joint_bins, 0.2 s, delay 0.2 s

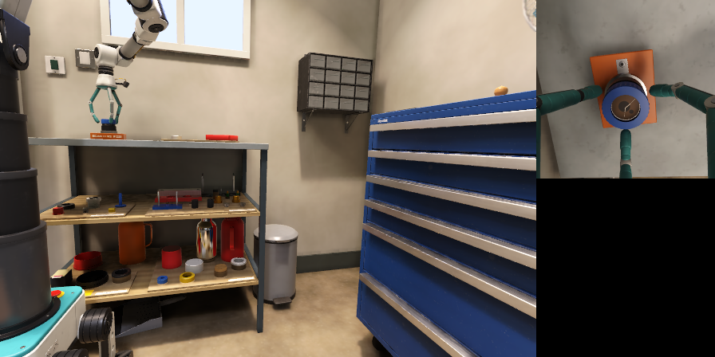R joints 89 16 -108 56 -80 74 68, 649 -32 935, 0 0 -100, -88 47 0, 71, tips 0 -41 200, 36 21 199, -36 21 200. Torso joints 446. Base. Camera -746 -489 849, 97 -21 -13, -21 -98 3

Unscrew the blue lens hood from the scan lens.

130 128 124 129 131 126 209 104 128 128 128 128 128 128 128 128 128 128 128 128 128
